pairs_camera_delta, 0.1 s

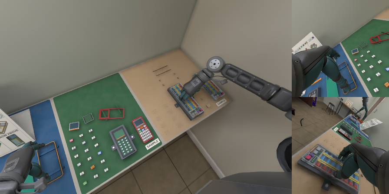R 235 0 740, -7 49 87, -86 42 -30, 45, tips 18 17 124, 24 78 125, 7 77 125, -10 40 66. L -352 222 446, -7 49 87, 51 77 -39, 96, tips 15 12 123, 21 -106 124, 4 -106 125, -13 -107 122. Base. Camera 1499, 7 -49 -87

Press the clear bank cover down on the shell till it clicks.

R: position x=+0 y=+7 z=+8 rotation rx=+0.1 ry=+0.2 rz=+0.2 grip=+2 thumb thumb_x=-4 thumb_y=-2 thumb_z=+1 index index_x=-1 index_y=-2 index_z=+0 middle middle_x=-1 middle_y=+0 middle_z=+0 ring ring_x=+0 ring_y=+0 ring_z=+0 | L: position x=-1 y=+0 z=-2 rotation rx=+0.0 ry=-0.1 rz=+0.0 | base forward=+0 left=+0 turn_left=+0.0
